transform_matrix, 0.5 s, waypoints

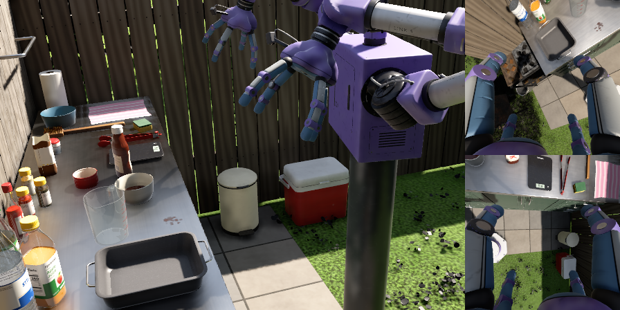R 423 -470 411, 35 -19 -92, -52 -85 -2, 195, tips 0 -110 179, 109 0 179, 0 109 179, -109 0 179. L 358 374 438, 54 20 -82, 36 -93 1, 181, tips 0 96 185, 105 0 181, 0 -105 181, -105 0 181. Camera 519 1385 810, -4 -91 -41, -100 7 -6
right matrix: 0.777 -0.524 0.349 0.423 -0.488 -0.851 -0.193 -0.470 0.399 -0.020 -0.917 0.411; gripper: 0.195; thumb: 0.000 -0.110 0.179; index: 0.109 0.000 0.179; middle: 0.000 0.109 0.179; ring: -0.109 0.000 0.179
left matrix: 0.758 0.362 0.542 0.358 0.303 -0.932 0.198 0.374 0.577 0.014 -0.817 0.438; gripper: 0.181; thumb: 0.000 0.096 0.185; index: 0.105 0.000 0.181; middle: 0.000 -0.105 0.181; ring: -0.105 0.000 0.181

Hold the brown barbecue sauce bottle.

right matrix: 0.777 -0.524 0.350 0.423 -0.488 -0.851 -0.193 -0.470 0.399 -0.020 -0.917 0.411
left gripper: 0.000; thumb: 0.000 -0.025 0.163; index: 0.039 -0.006 0.191; middle: -0.001 -0.039 0.191; ring: -0.039 -0.004 0.191
